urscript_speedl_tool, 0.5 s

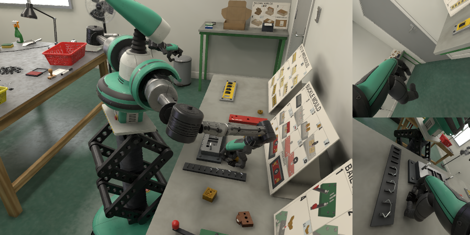R 220 735 861, 1 100 1, -78 0 62, 14, tips 17 26 106, 17 66 107, 7 44 70, -10 40 62, -21 40 56. L -2 602 1756, 24 90 37, -82 39 -42, 14, tips 17 -27 106, 17 -67 108, 6 -44 74, -10 -40 66, -21 -39 60. Base. Camera 731, 0 51 86, 100 1 0

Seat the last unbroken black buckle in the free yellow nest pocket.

speedl(in_tool([-0.016, 0.004, -0.050, 0.09, -0.06, 0.00]), a=5) # right
rq_move(255) # right
set_thumb([0.000, 0.000, 0.000]) # right
set_index([0.002, -0.002, 0.001]) # right
set_middle([0.000, 0.000, -0.005]) # right
set_ring([0.000, 0.002, -0.005]) # right
set_little([-0.001, 0.000, -0.005]) # right
speedl(in_tool([0.000, 0.000, 0.000, 0.00, 0.00, 0.00]), a=5) # left
rq_move(218) # left
set_thumb([0.000, 0.000, 0.000]) # left
set_index([0.000, 0.000, 0.000]) # left
set_middle([0.000, 0.000, 0.000]) # left
set_ring([0.000, 0.000, 0.000]) # left
set_little([0.000, 0.000, 0.000]) # left
set_base([0.000, 0.000, 0.000])
